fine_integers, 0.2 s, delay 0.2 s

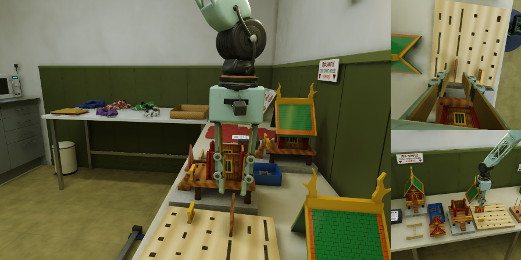R 369 -605 151, 0 1 -100, 8 100 1, 40. Camera -219 -596 427, 96 14 -23, 15 -99 0
36865,-60502,15133,1213,31348,154,4014

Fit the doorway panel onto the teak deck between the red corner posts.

36768,-60587,14912,893,31415,-29,4014
